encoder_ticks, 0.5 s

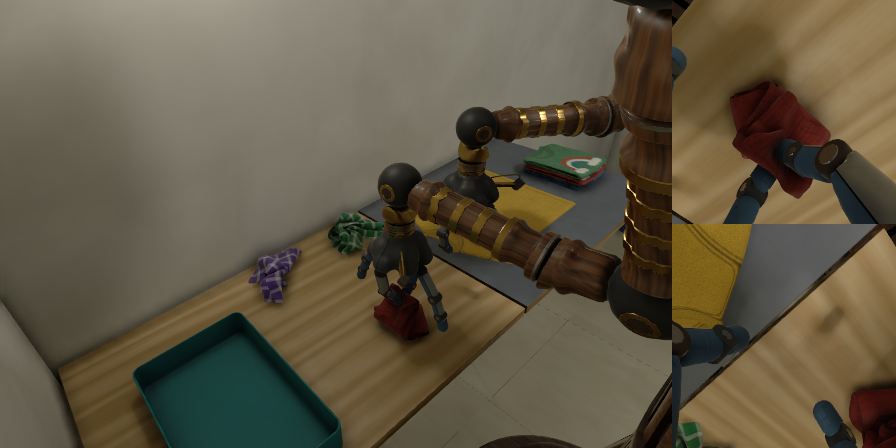R joints 63 40 -115 113 34 -93 -32, 466 -119 125, 1 0 -100, -4 100 0, 89, tips 0 -54 179, 146 0 158, 0 54 179, -144 0 160. L joints 62 -24 -60 111 -21 -97 -94, 449 118 91, 0 0 -100, -6 100 0, 2, tips 0 4 178, 115 0 177, 0 -18 177, -115 0 177. Torso joints 598. Base. Camera -43 625 778, 67 -48 -57, -63 -78 -8
2770,2498,734,3339,2440,995,1684,89,0,-54,179,146,0,158,0,54,179,-144,0,160,2751,1772,1371,3310,1808,939,977,2,0,4,178,115,0,177,0,-18,177,-115,0,177,598,0,0,2048

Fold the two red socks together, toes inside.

2770,2498,734,3339,2440,995,1684,89,0,-54,179,146,0,158,0,54,179,-147,0,157,2752,1771,1336,3229,1805,1004,1035,0,0,-25,155,116,0,177,0,23,146,-115,0,177,598,0,0,2048
